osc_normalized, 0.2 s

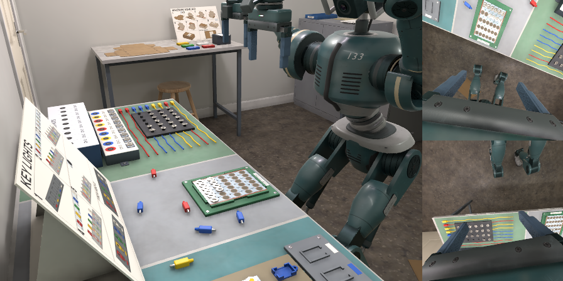R 321 -265 302, 0 0 -100, 0 100 0, 110. L 443 40 306, 0 0 -100, 0 -100 0, 110. Base. Camera 1058 752 501, -48 -78 -41, -84 53 -3

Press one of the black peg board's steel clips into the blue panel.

[0.000, 0.000, 0.000, 0.000, 0.000, 0.000, -1.00, 0.000, 0.000, 0.000, 0.000, 0.000, 0.000, -1.00, 0.246, 0.190, 0.003]
